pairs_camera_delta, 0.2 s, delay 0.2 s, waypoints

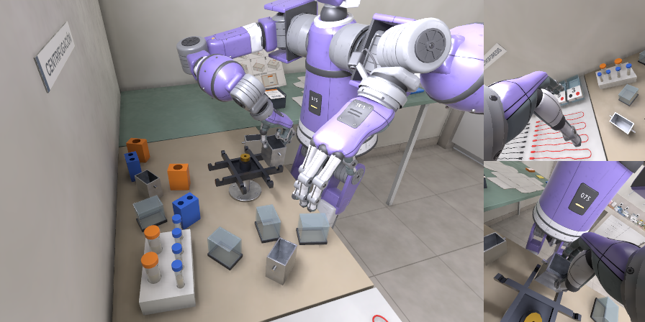R 101 -56 936, -3 76 64, 94 -20 29, 43, tips 14 18 124, 24 75 125, 6 75 125, -11 43 56. L 136 33 485, 0 83 56, 83 -32 46, 96, tips 15 12 123, 21 -106 124, 4 -106 125, -13 -107 122. Base. Camera 657, 0 -83 -56

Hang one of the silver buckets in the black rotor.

R: position x=-4 y=+18 z=+22 rotation rx=-4.8 ry=+0.9 rz=-1.3 grip=-15 thumb thumb_x=+3 thumb_y=+22 thumb_z=-5 index index_x=-1 index_y=-11 index_z=-2 middle middle_x=+0 middle_y=-12 middle_z=-3 ring ring_x=+0 ring_y=+0 ring_z=+0 | L: position x=-1 y=-1 z=+1 | base forward=-1 left=+0 turn_left=+0.0
